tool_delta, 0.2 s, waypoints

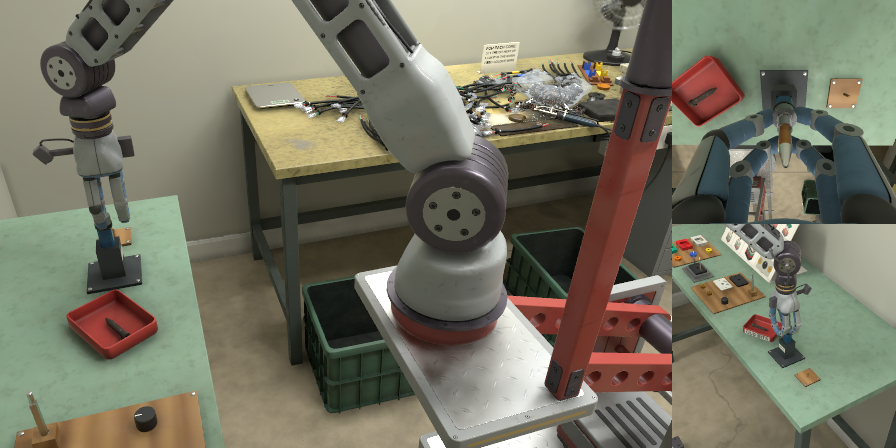R -372 494 835, -1 100 0, -33 0 94, 17, tips 17 -16 145, 18 18 146, -18 4 146, -18 -5 145. Camera 613, 0 52 85, 100 0 0

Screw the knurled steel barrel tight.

R501494499500500541486t501541469i500444449m500448440r500551442
